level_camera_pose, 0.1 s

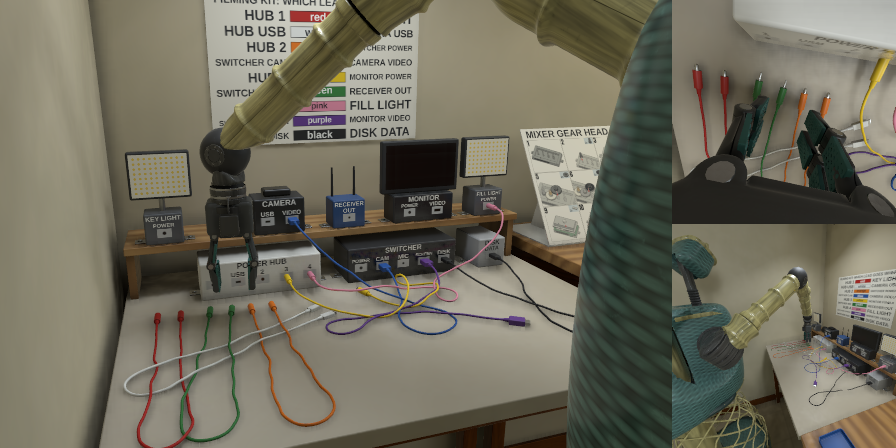R -191 352 925, 1 100 0, 99 -1 16, 50. Base. Camera 431, 0 26 97, 100 1 0
R452588481501600500599499516050 B500500500

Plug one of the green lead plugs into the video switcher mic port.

R449591483500600500599500515050
